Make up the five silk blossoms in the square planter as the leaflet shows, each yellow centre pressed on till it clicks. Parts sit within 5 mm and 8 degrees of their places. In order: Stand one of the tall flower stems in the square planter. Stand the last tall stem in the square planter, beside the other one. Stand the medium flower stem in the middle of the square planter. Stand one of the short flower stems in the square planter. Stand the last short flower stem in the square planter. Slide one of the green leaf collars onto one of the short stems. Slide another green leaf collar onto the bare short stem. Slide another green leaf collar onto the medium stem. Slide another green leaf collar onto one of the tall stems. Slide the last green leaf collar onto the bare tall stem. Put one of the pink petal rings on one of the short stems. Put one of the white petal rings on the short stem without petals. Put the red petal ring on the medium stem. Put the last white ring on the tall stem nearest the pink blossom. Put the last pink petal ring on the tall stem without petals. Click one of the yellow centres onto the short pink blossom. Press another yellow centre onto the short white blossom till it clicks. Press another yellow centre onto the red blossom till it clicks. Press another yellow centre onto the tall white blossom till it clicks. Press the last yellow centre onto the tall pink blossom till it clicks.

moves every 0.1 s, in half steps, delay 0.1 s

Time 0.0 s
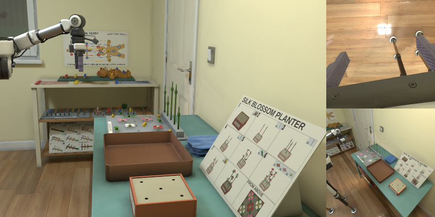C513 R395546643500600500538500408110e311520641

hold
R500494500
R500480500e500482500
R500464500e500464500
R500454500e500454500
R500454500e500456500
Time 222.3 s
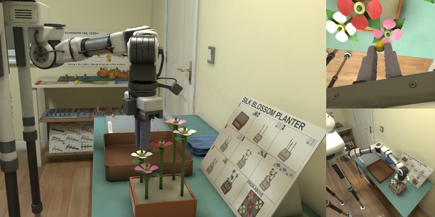C513 R489568432499600501552501414013e479505522

R509504495
R502500499
R500500500
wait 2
R499508498
R500516496
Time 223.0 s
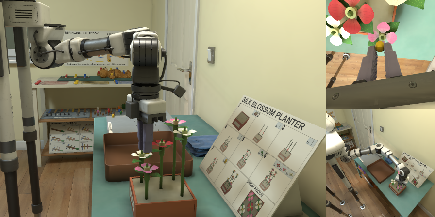C513 R490569431500600500552500414013e479506520

R500520496
R500520496
R500516496
R501512497
R502510499
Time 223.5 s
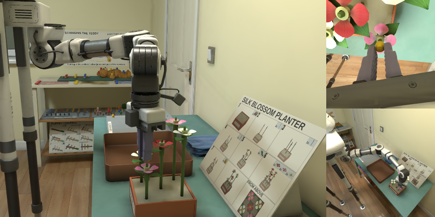C513 R490574429500600500552500414013e478508518

R502508499
R500508500
R500510500
R500508500
hold
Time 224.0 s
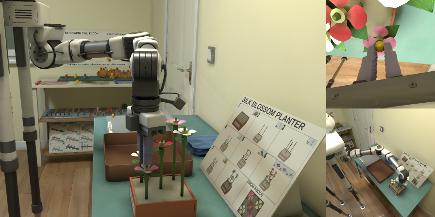C513 R490576429500600500552500414013e479510518

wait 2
R500504500
R500510500
R500510500
R500506500
R500506500
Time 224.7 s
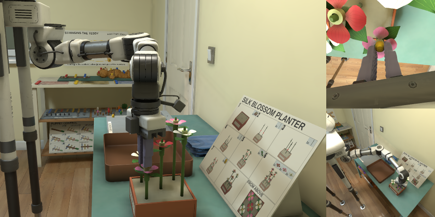C513 R490578429500600500552500414013e479511518

hold
R500504500
R500500500
R500496500
R500492500
R500492500
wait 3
R500504500
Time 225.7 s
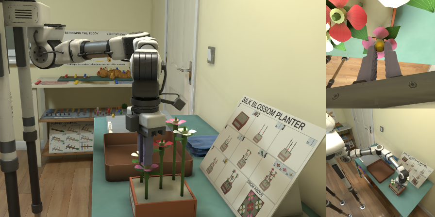C513 R490576429500600500552500414013e479510518

R500506500500500500514
R500506500500500500507
R500504500
hold
hold
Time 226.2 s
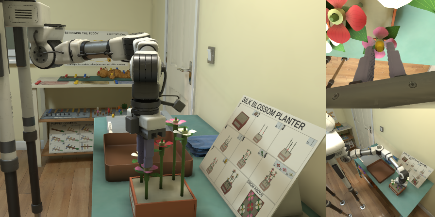C513 R490578429500600500552500414020e479510518

hold
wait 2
R500480500
R500460504500498500500
R499444523500496500500
R495440547500494500500
